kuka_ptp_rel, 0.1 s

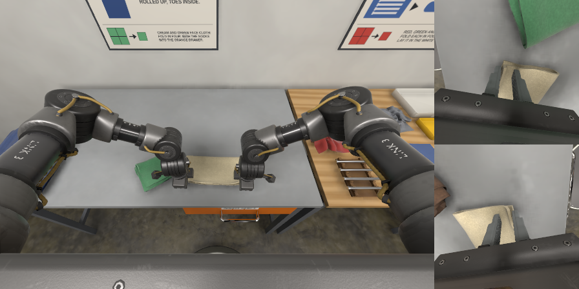R joints 76 11 -122 100 -58 -32 90, 448 -108 848, 22 -1 -97, -97 3 -22, 22. L joints 75 16 -120 101 -56 -33 80, 456 134 848, 22 -1 -98, 98 -3 22, 22. Torso joints 874. Base. Head 0 54. Camera 123 0 1560, 58 0 -81, 0 -100 0

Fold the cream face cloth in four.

R: PTP_REL {A1 -0.07, A2 -0.02, A3 0.20, A4 0.79, A5 -0.61, A6 0.26, A7 0.81}
L: PTP_REL {A1 -0.20, A2 0.35, A3 0.13, A4 0.80, A5 -0.22, A6 0.20, A7 0.33}
